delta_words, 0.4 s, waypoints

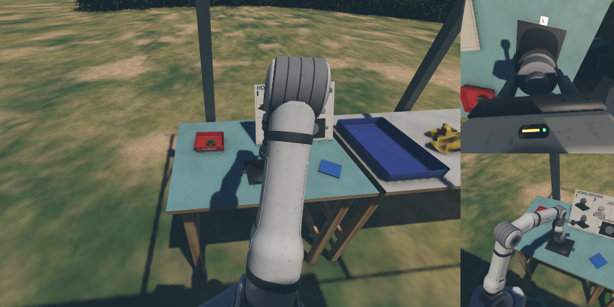R 167 517 666, 0 100 0, 37 0 -93, 73. Camera 668, 0 65 76, 100 0 0

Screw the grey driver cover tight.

R right 1 cw 53 tipright 1 close 10
